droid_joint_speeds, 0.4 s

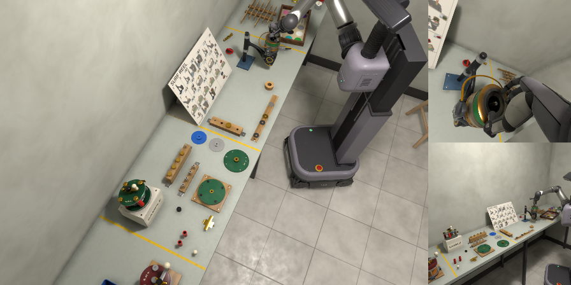R joints 148 49 46 116 -88 -102 121, 438 -239 243, -1 0 -100, 30 -95 0, 29, tips 13 11 91, 13 67 92, 5 37 56, -9 34 50. Torso joints 697. Base. Camera 797 1096 1515, -2 -50 -87, -100 4 0

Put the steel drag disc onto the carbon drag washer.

[-0.08, -0.33, 0.35, -0.02, 0.16, 0.10, -0.13, 0.69, 0.006, 0.013, 0.001, 0.003, -0.016, -0.001, 0.000, -0.004, 0.012, 0.000, -0.002, 0.008, 0.000, 0.000, 0.000, 0.000]
